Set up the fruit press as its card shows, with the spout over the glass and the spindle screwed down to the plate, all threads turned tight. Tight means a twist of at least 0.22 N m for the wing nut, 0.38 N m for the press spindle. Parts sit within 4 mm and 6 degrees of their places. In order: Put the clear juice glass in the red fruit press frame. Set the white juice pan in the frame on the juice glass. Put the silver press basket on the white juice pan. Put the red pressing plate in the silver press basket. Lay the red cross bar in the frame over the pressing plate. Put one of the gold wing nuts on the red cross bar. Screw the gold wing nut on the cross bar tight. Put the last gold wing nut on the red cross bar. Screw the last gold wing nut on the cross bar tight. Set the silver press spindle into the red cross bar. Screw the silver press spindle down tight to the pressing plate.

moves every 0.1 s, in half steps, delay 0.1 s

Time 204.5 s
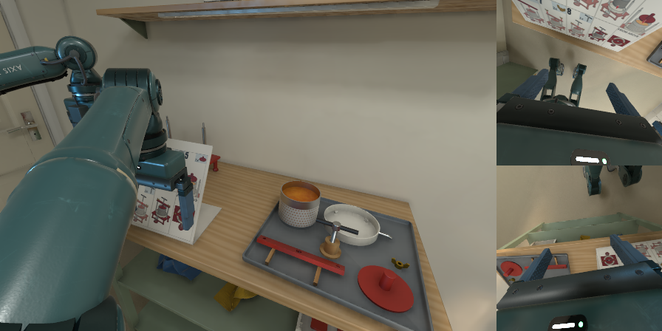C527 R459569332500600500405500530110e473533260 L413558378501600500595499470110e350527346

hold
R500498500 L500498500
R500490500e500490500 L500490500e500490500
R500480500e500480500 L500482500e500480500
R500472500e500470500 L500472500e500468500
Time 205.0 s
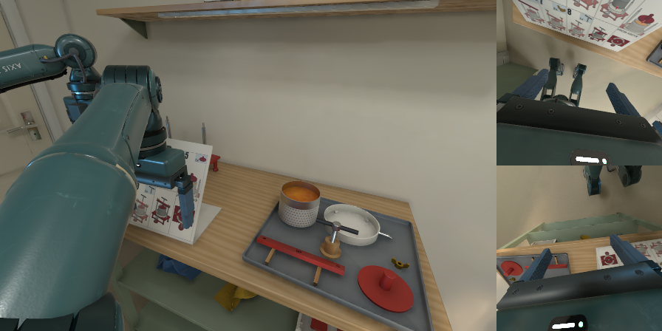C527 R459567332500600500405500530110e473530260 L413556378501600500595499470110e350525346

R500464500e500462500 L500464500e500462500
R500456500e500456500 L500454500e501458501
R500448500e499454501 L500448500e504458501
R500446500e497454500 L500446500e506460500
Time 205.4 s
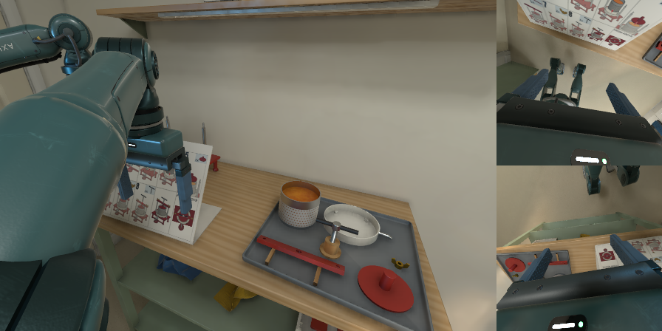C527 R459558332500600500405500530110e473522260 L413547378501600500595499470110e350517346

R500452500e499456501 L500452500e503460500
R500458500e500458500 L500458500e500458500
R500458500e500458500 L500460500e499458501
R500460500e500458500 L500460500e499458501
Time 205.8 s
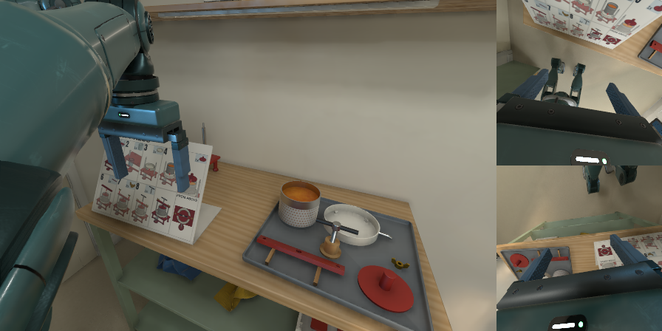C527 R459548332500600500405500530110e473512260 L413537378501600500595499470110e350508346

R500460500e500458500 L500458500e500458500
R500460500e501458499 L500460500e500456500
R500458500e500458500 L500458500e500456500
R500458500e500458500 L500458500e500458500
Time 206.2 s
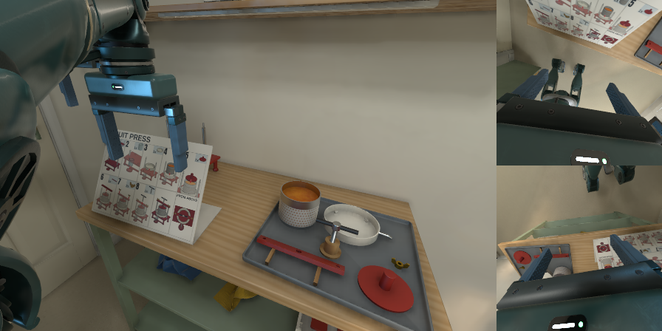C527 R459539332500600500405500530110e473503260 L413528378501600500595499470110e350499346

R500458500e500458500 L500456500e500458500
R500460500e500458500 L500460500e500458500
R500458500e500458500 L500458500e500458500
R500456500e500458500 L500458500e500458500
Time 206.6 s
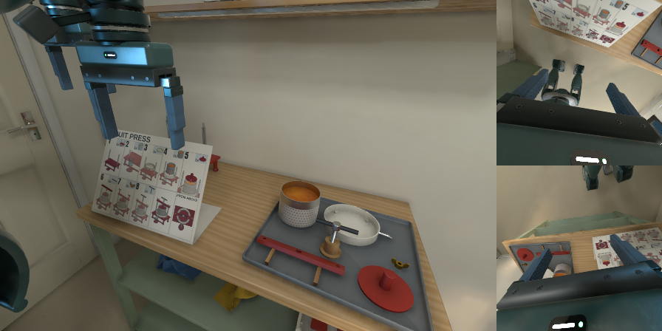C527 R459530332500600500405500530110e473494260 L413519378501600500595499470110e350490346

R500460500e501458501 L500460500e500458500
R500462500e501460501 L500462500e500458500
R500458500e500458500 L500458500e500460500
R500458500e500458500 L500458500e500460500
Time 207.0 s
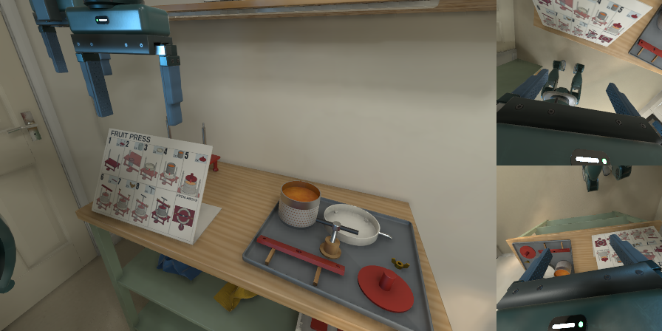C527 R459521332500600500405500530110e473486260 L413510378501600500595499470110e350481346

R500460500e500460500 L500460500e500460500
R500462500e501460499 L500462500e500460500
R500460500e500460500 L500460500e500460500
R500460500e500460500 L500460500e500460500
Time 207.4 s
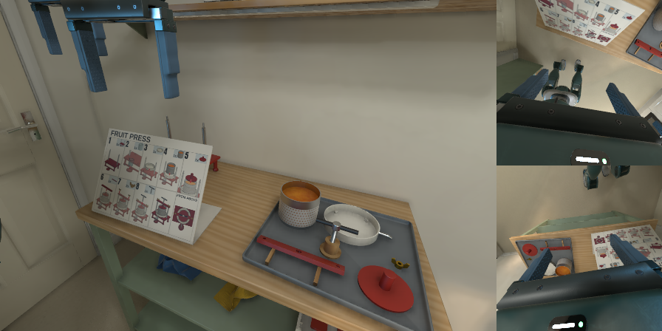C527 R459512332500600500405500530110e473477260 L413502378501600500595499470110e350472346

R500464500e503462500 L500464500e497458500
R500472500e504462498 L500472500e494456500
R500482500e504474498 L500482500e496468499
Re501488499 L500492500e499486499
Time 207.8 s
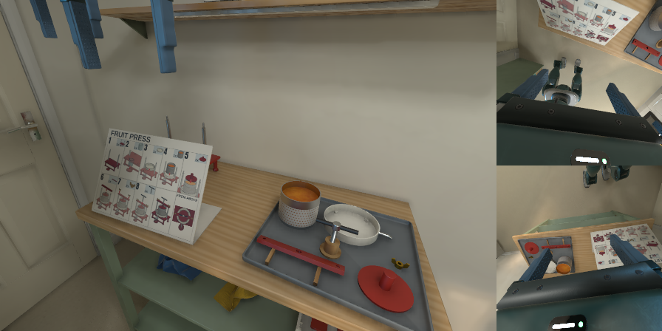C527 R459506332500600500405500530110e473470260 L413496378501600500595499470110e349464346

hold
hold
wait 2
B500499504
B502496512
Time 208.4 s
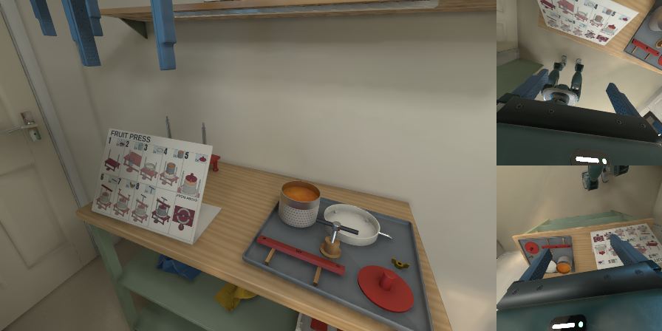C527 R459506332500600500405500530110e474470260 L413495378501600500595499470110e349464345

B503491523
B505487533
B506484543
B508481552
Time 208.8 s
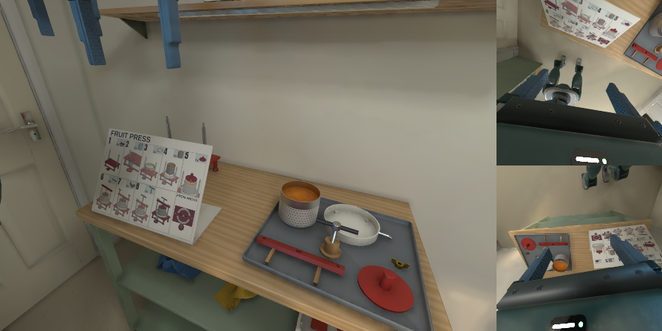C527 R459506339500600500403500523110e481470270 L410495382501600500597499477110e349464344

B509479560
B510476566
B511474572
B512473577
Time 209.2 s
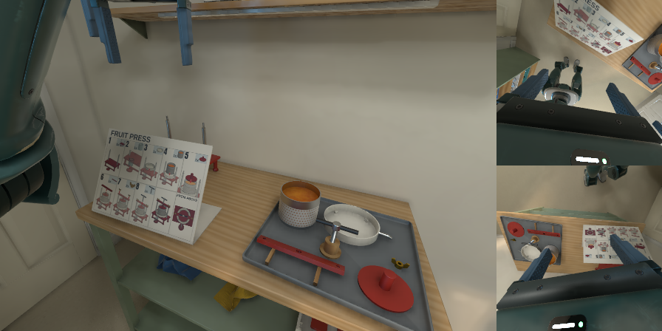C527 R458506356500600500400500505110e492469294 L402495389501600500600499495110e349464341

B512472580
B512471582
B512471582
B513471581
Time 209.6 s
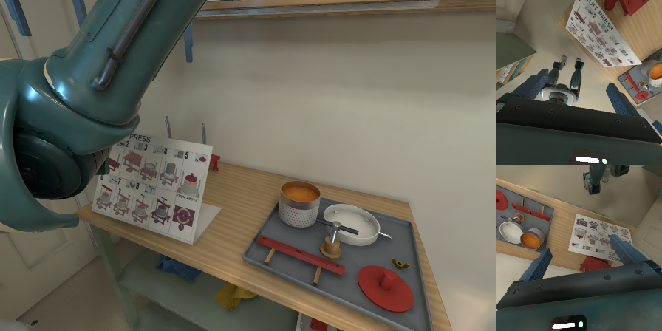C527 R452506378500600500402500481110e499469326 L389495396501600500598499519110e349464337

B512472578
B512473575
B511475570
B510477564
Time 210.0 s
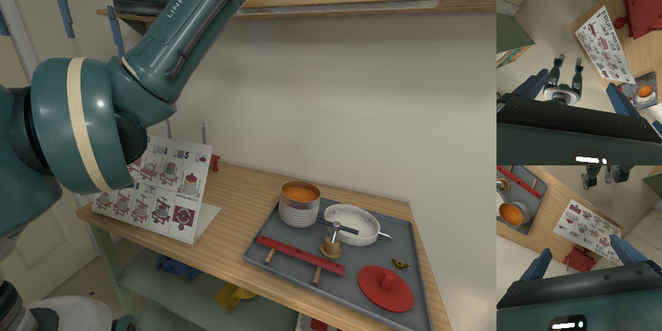C527 R441506397500600500409500459110e500469356 L376495401501600501591499541110e351464334

B508480556
B506483548
B505486538
B504490529
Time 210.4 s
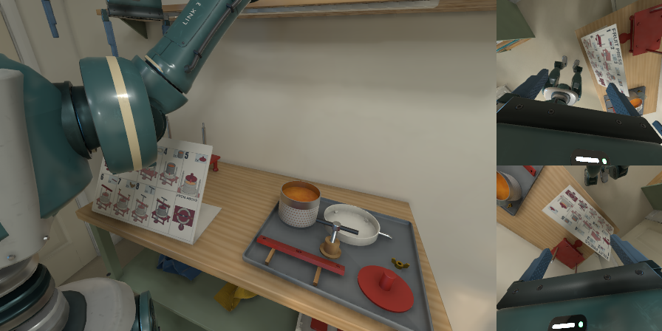C527 R431506408500600500416500445110e496469376 L366495402501600501584499555110e352464332

B503493518
B501497508
hold
hold
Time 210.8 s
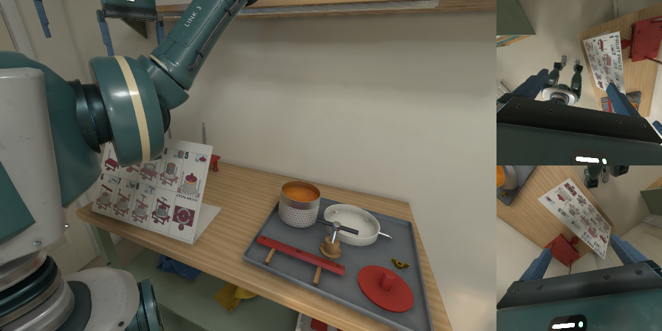C527 R428506411500600500419500441110e495470380 L364495402501600501581499559110e352464331

hold
hold
hold
hold
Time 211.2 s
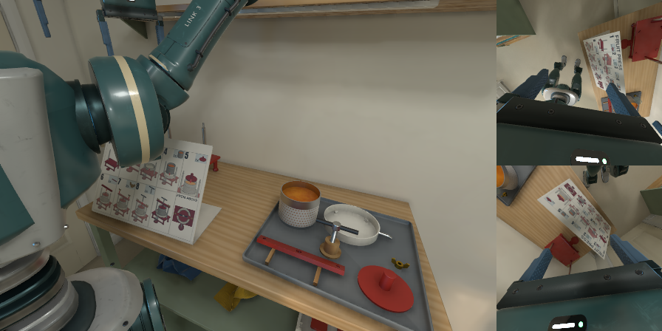C527 R428506411500600500419500441110e495470380 L364495402501600501581499559110e352464331

hold
E493504
E471517
E438536
E405554
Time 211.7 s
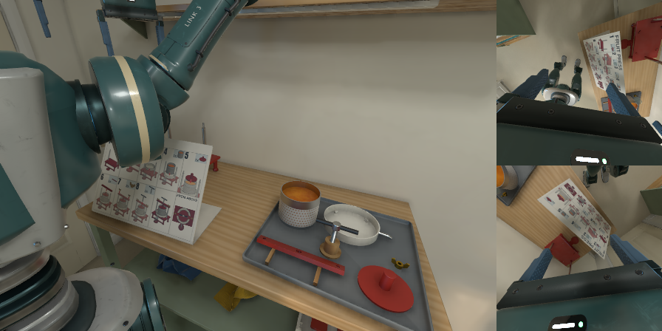C527 R428506411500600500419500441110e495470380 L364495402501600501581499559110e352464331

E385566
E383567
E400557
E433538
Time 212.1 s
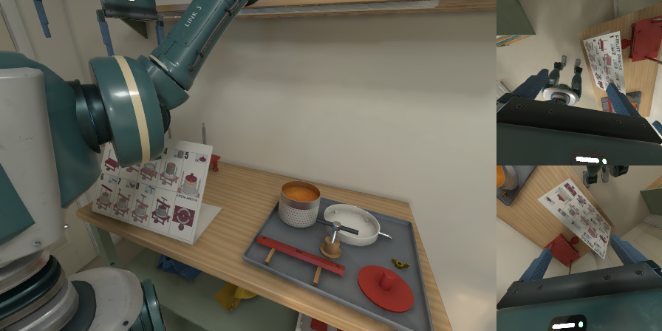C527 R428506411500600500419500441110e495470380 L364495402501600501581499559110e352464331

hold
hold
hold
hold
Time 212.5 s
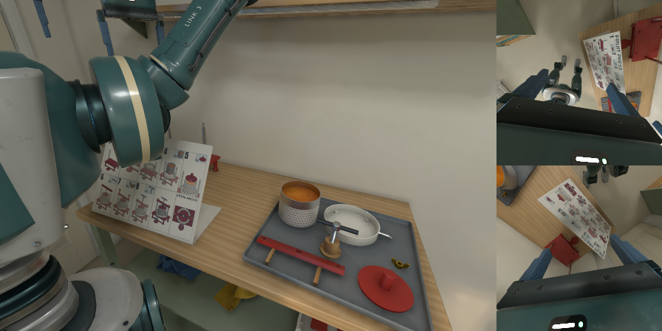C527 R428506411500600500419500441110e495470380 L364495402501600501581499559110e352464331

hold
hold
R521516502500506500500
R543534506500514500493
R568550511500522500500
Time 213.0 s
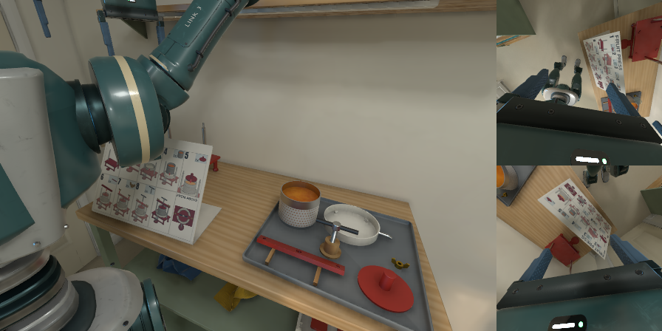C527 R431508411500600500417500444109e499473380 L363495402501600501581499559110e352464331

R585562514500526500495
R592570514500530500500e575590492
R594572513500530500495e568594482
R594572513499530498500e559584466
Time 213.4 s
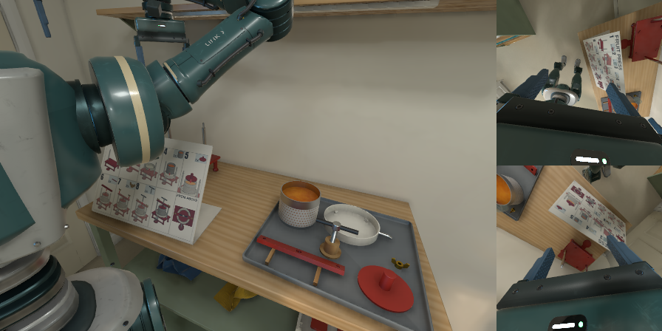C527 R449522414499600500408500462095e514491378 L364495402501600501581499559110e352464331

R595572515501530497496e542540430
R598572515501532497500e530510409
R600572514499532498495e521508415
R600572514500532500500
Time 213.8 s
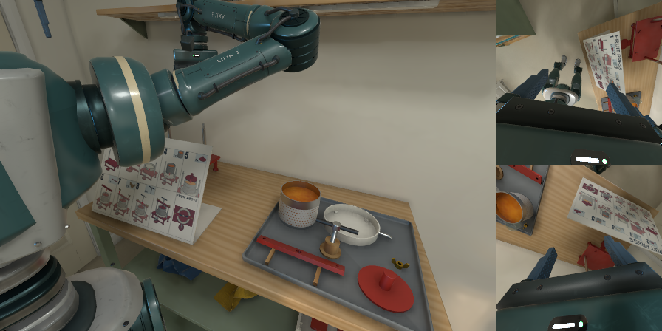C527 R470537417500600500401500484086e521498363 L364495402501600501581499559110e352464331

R601572516502532499495
R601572516502532499500
R599572517499532498496
R599570517499532498500
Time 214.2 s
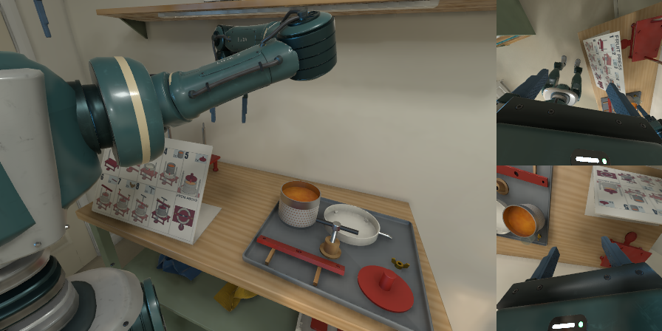C527 R490553420499600500400499507076e523500353 L364495402501600501581499559110e352464331

R600570518502532499500
R602572517502532499500
R601572516501532497500
R599572517501532497500
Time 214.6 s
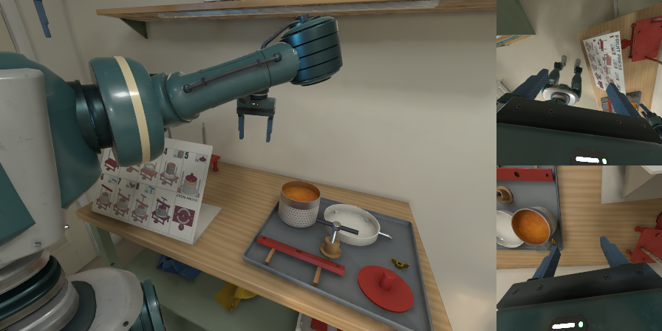C527 R511568424499600500405499530076e523502352 L364495402501600501581499559110e352464331

R599572517502532499497
R599572517500532500500
R602570517499532498500
R602570517501532497500e507540539
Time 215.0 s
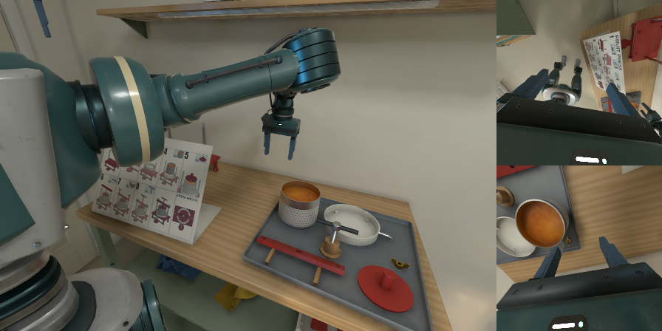C527 R532583427499600499414499551073e525507358 L364495402501600501581499559110e352464331

R599572517501532497500
R589576516502530499500
R578576514502524499500
R560562512501518497500
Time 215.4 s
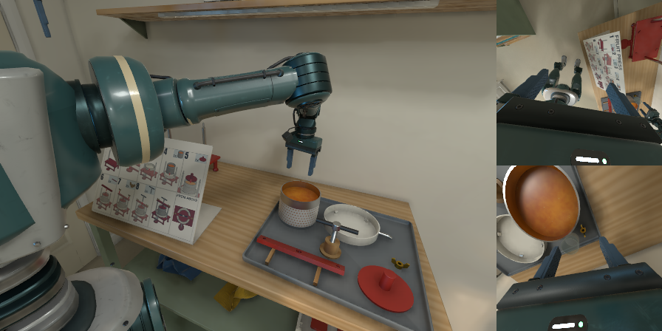C527 R551599430499600500427499569073e525517368 L364495402501600501581499559110e352464331

R540542509501512497500
R519522504502506499500
hold
hold
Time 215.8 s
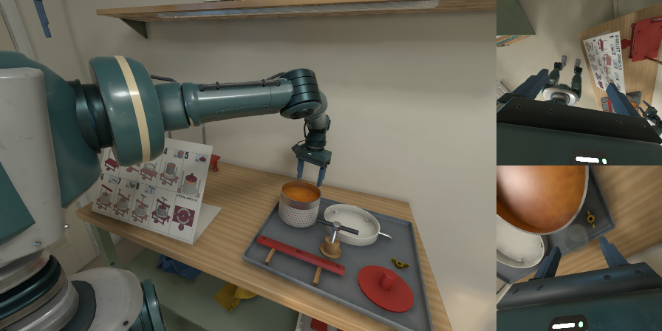C527 R559608431499600500433499574073e524521373 L364495402501600501581499559110e352464331

R501498502
hold
R501502502
R508518497500504500500
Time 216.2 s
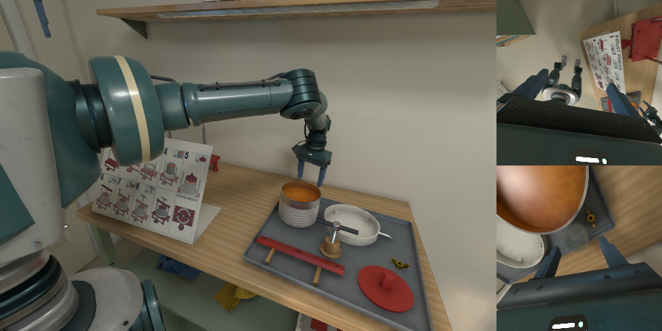C527 R559607431499600500433499574073e524521373 L364495402501600501581499559110e352464331

R513536494502504499500
R509548496
R504548499500502500500
R501540502e496524515
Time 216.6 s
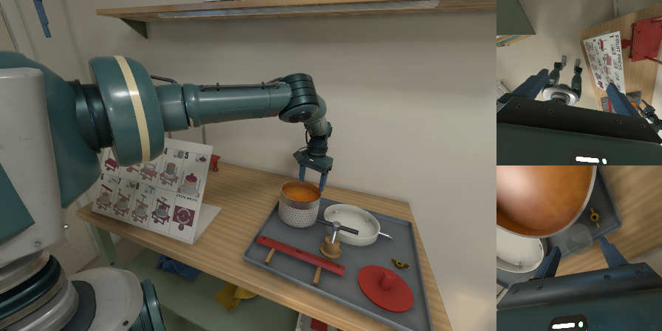C527 R561615431500600501434499575073e524525377 L364495402501600501581499559110e352464331

R500530500
R500518500
hold
R500500500
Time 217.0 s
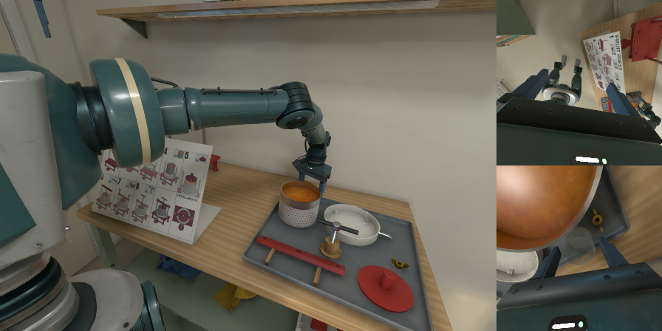C527 R561621431499600500435499576073e523528378 L364495402501600501581499559110e352465332

R500498500500500500497
hold
R500500500500500500497
hold
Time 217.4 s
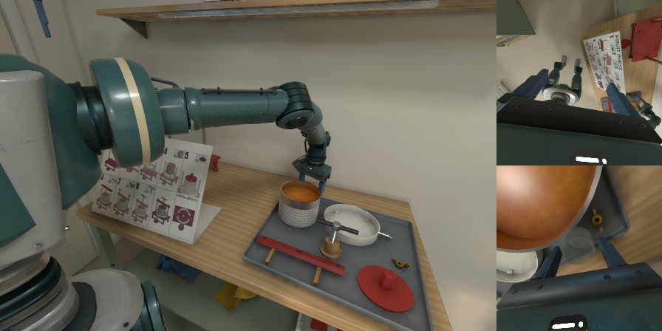C527 R561621431500600501435499576067e523528378 L364495402501600501581499559110e352465332

R500500500500500500497
hold
R500500500500500500497
hold
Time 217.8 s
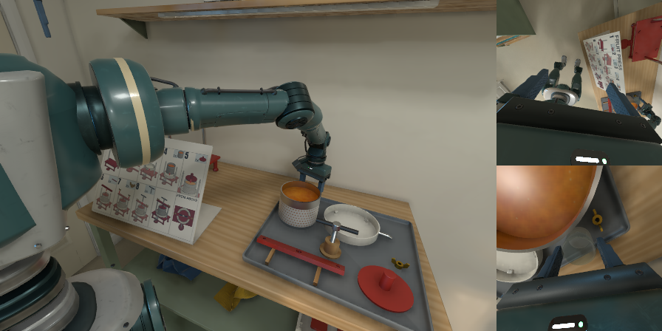C527 R561621431500600501435499576061e523528378 L364495402501600501581499559110e352465332

R500500500500500500497
hold
R500500500500500500497
hold
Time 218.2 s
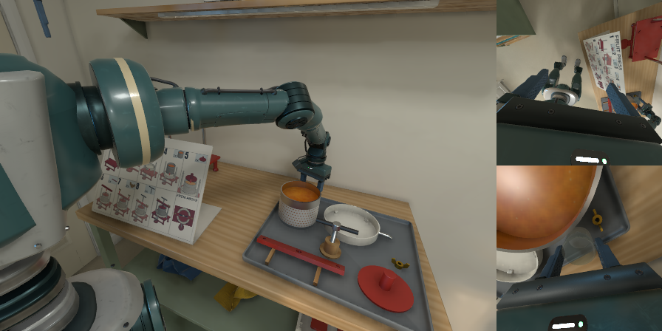C527 R561621431500600500435499576056e523528378 L364495402501600501581499559110e352465332

R500500500500500500497
hold
R500498500500500500497
R500484500
R500468500
R501464497
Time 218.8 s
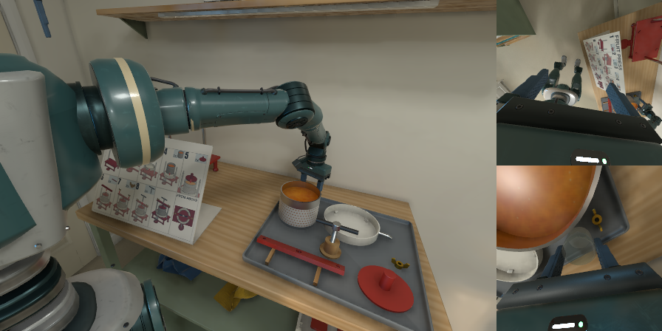C527 R561619431499600501435499576055e524526377 L364495402501600501581499559110e352465332

R499468498
R500482500
hold
hold
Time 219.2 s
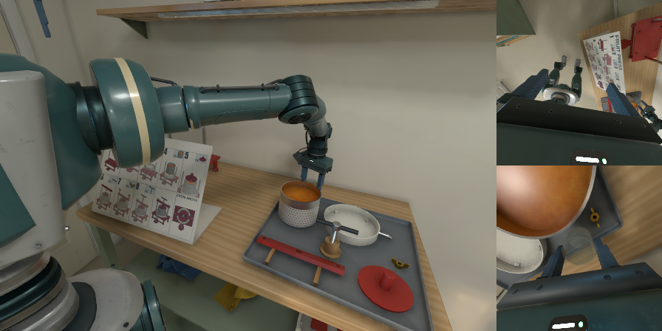C527 R561613431500600501435499576055e524524375 L364495402501600501581499559110e352465332

hold
R500488500
R500478500
R502482499
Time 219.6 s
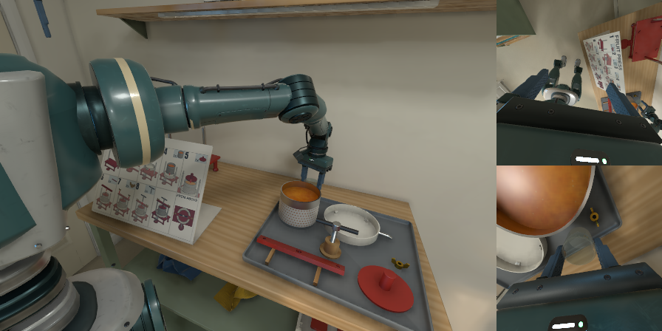C527 R561611431500600501435499576055e524523374 L364495402501600501581499559110e352465332

hold
hold
hold
B504502500
B515508500
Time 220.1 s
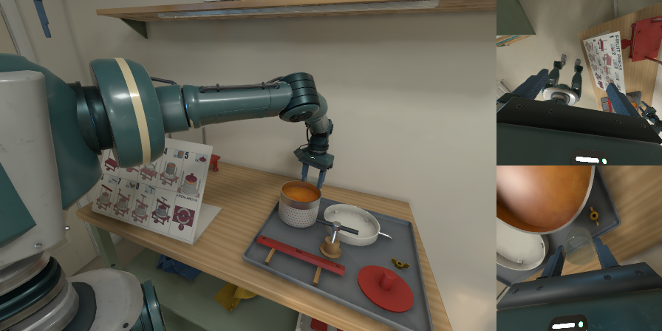C527 R561610431500600501435499576055e524523374 L364495402500600501581499559110e352465332

B529515501
B540521502
B543522502
R497498499 B539520501
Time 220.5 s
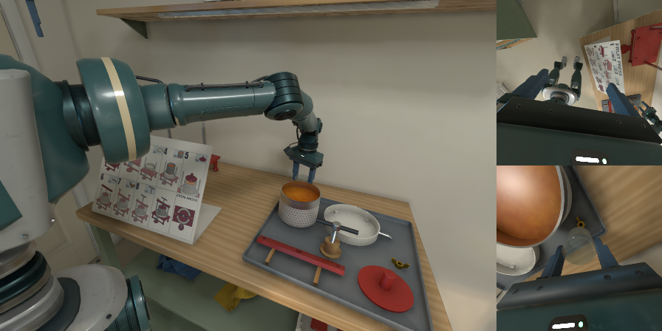C527 R547610438500600501434499575055e509523382 L350495408500600501581499559110e337465339

B528514501
hold
hold
hold
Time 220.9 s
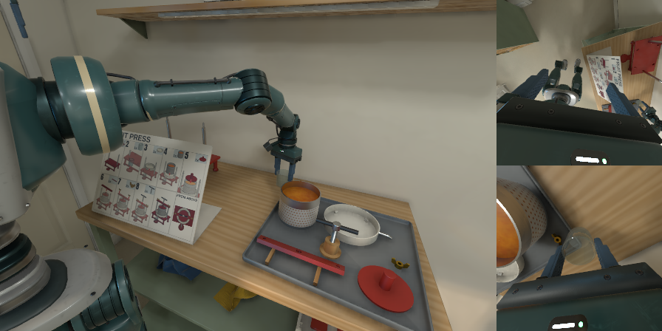C527 R537610443500600500434500575055e501523386 L339496413501600500581499559110e330465343

hold
hold
R497498502
hold
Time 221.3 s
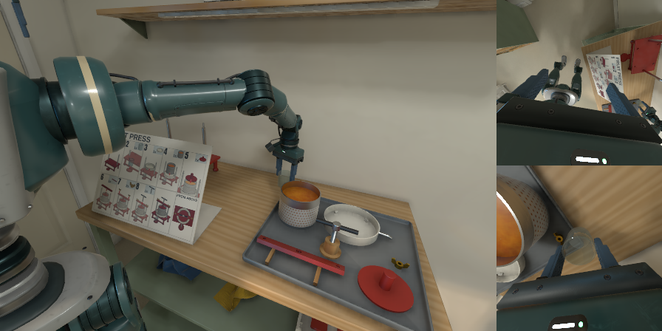C527 R538610443500600501434499575055e502523386 L341495413501600501581499559110e330465342

hold
hold
hold
R476490504500498500500
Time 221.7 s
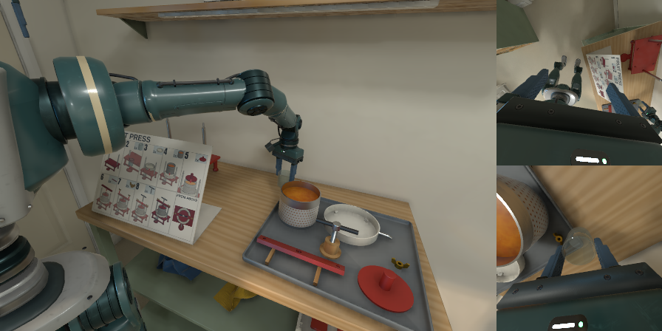C527 R538610443500600501434499575055e502523386 L341495413501600501581499559110e330465342

R448482509500496500500
R422472514500494500500
R406466518500494500500
R399462518500492500500
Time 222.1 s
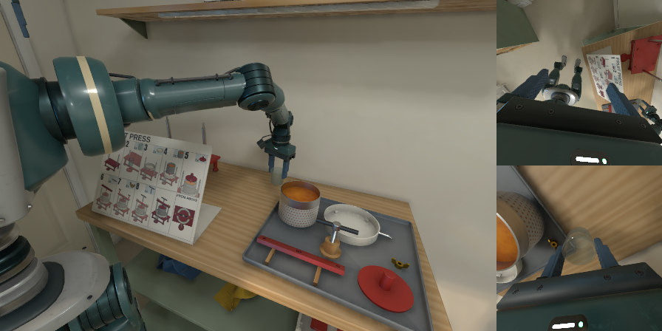C527 R526606445500600500432500573055e502516382 L341495413500600501581499559110e330465342

R397462519500492500500
R397462519500492500500
R397464519501492502500e498492504
R397464519501492502500e497496507
